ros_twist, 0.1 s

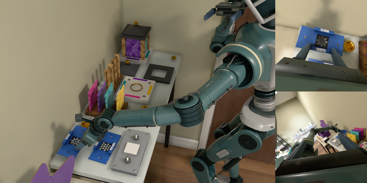R 220 78 441, 0 100 -7, 97 -1 -25, 110. L 432 703 61, 56 22 -80, 37 -93 1, 69. Base. Camera -253 1165 974, 50 -59 -63, -76 -65 0

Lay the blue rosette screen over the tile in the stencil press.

right_twist: {linear: {x: 0.000, y: 0.000, z: 0.000}, angular: {x: 0.00, y: 0.00, z: 0.00}}
right_gripper: {position: 0.110}
left_twist: {linear: {x: -0.144, y: -0.060, z: 0.062}, angular: {x: 0.01, y: 0.01, z: 0.08}}
left_gripper: {position: 0.059}
cmd_vel: {linear: {x: 0.000, y: 0.000}, angular: {z: 0.00}}
